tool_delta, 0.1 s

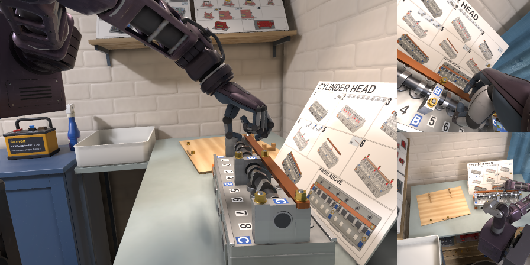R 87 124 476, 0 100 0, 98 0 -18, 13, tips 15 22 90, 14 57 92, 5 36 62, -9 34 56, -18 33 50. Base. Camera 294, -1 21 98, 100 5 0

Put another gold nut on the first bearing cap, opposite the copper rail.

R550477508500500482501t500500500i500500500m500500500r500500499l500500500 B500500500
